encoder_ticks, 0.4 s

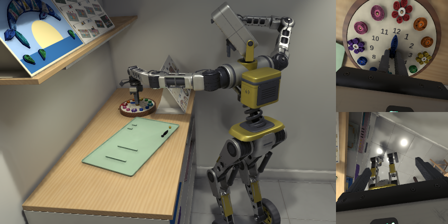R joints 139 46 -108 109 -53 97 -120, 357 -185 302, 0 0 -100, 0 -100 0, 110. L joints 85 45 -88 43 -91 86 51, 562 446 54, 1 0 -100, 80 -60 0, 14. Torso joints 387. Base. Camera -1123 1004 823, 82 -37 -44, -45 -89 -7
3625,2568,817,3283,1442,3151,679,110,3012,2555,1049,2534,1008,3027,2634,14,387,0,0,2048

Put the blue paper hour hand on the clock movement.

3624,2564,818,3277,1443,3152,677,110,3001,2550,1048,2520,1010,3017,2626,0,386,0,0,2048
